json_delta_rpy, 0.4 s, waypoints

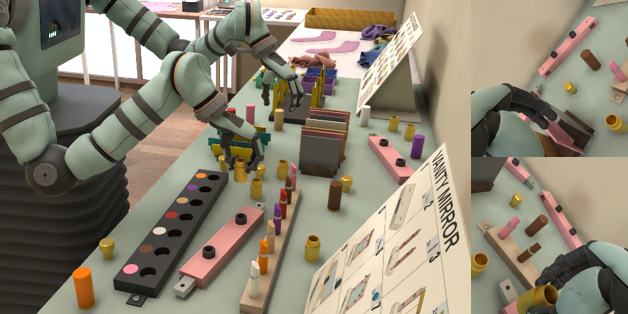R 518 -189 111, 1 0 -100, 100 -2 1, 19, tips 12 22 105, 20 53 106, 5 54 105. L 579 38 160, 0 1 -100, -93 37 1, 50, tips 13 -7 104, 20 -70 105, 6 -70 105. Base. Camera 606 -982 513, -11 89 -43, 99 13 1

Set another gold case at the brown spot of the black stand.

{"right": {"position": {"x": -76.8, "y": 0.2, "z": -37.1}, "rotation": {"roll": 0.0, "pitch": 0.6, "yaw": 0.0}, "grip": 0.05, "thumb": {"thumb_x": 1.0, "thumb_y": 11.3, "thumb_z": -2.6}, "index": {"index_x": -1.2, "index_y": -6.8, "index_z": -2.0}, "middle": {"middle_x": -0.1, "middle_y": -3.9, "middle_z": -1.5}}, "left": {"position": {"x": 13.9, "y": -52.6, "z": -73.7}, "rotation": {"roll": -0.3, "pitch": -0.1, "yaw": -7.3}, "thumb": {"thumb_x": 0.0, "thumb_y": -1.1, "thumb_z": 0.3}, "index": {"index_x": 0.0, "index_y": -0.3, "index_z": -0.1}, "middle": {"middle_x": 0.0, "middle_y": -1.0, "middle_z": 0.1}}}
